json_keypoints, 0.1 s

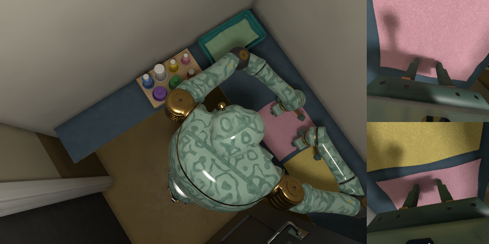R 363 -245 22, 0 1 -100, -95 30 0, 44. L 421 -80 21, 0 1 -100, -95 31 0, 43. Base. Camera -96 83 1472, 12 10 -99, 65 -76 1
{"right": {"points": [363.1, -246.4, 142.3, 393.6, -255.1, 22.3, 332.6, -235.7, 22.4]}, "left": {"points": [420.7, -81.5, 140.7, 390.7, -70.8, 20.7, 450.9, -90.1, 20.6]}, "base": [0.0, 0.0, 0.000]}

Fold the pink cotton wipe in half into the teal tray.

{"right": {"points": [363.5, -246.6, 139.8, 394.0, -255.2, 19.8, 333.0, -235.9, 19.9]}, "left": {"points": [419.7, -81.5, 138.2, 389.7, -70.8, 18.3, 449.9, -90.1, 18.1]}, "base": [0.0, 0.0, -0.001]}
